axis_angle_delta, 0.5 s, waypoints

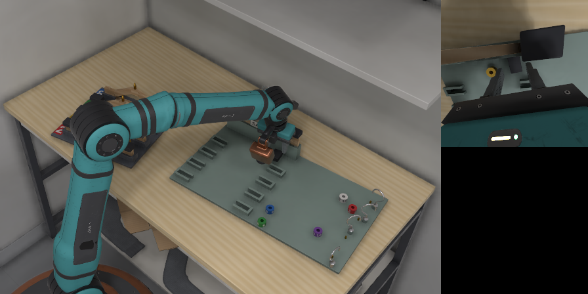R 699 -359 67, 25 -1 -97, -4 -100 0, 47. Camera -612 -798 1376, 65 32 -69, 46 -89 3

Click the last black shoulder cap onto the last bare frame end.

position: 0.5 0.1 -4.2; rotation: 0.16 0.18 -0.97 0.5
